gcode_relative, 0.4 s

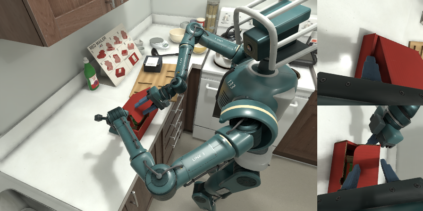R 479 127 160, 72 45 -53, 45 27 85, 51. L 559 204 88, 32 -42 -85, -1 -90 44, 0. Base. Camera 148 690 788, 29 -67 -69, -93 -37 -3

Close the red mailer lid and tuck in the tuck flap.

T1 G91 G1 X3.3 Y-0.1 Z-18.5 A0.2 B-0.1 C0.2 S47.1
